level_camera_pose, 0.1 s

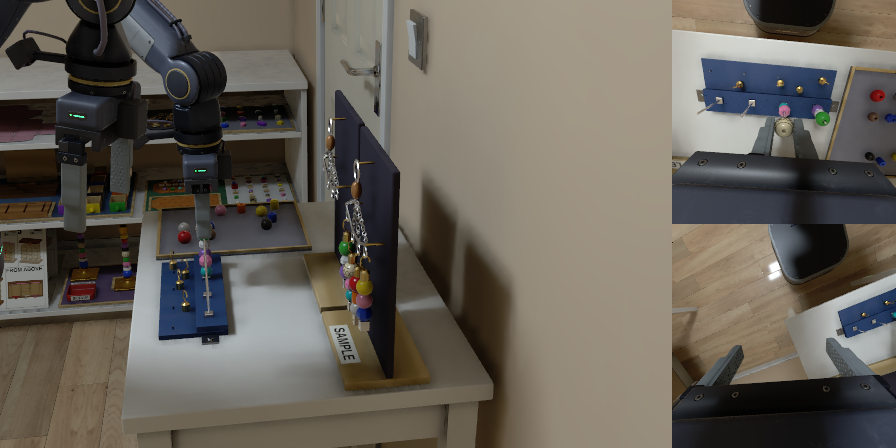R -251 326 855, -12 99 0, 14 2 99, 110. L -196 494 1184, 0 100 0, -16 0 99, 23. Base. Camera 594, 0 38 92, 100 0 0
R437582464488599500514502599110 L451624546500600500484500599023 B500500500

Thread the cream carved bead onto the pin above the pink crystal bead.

L451625546500600500484500599019
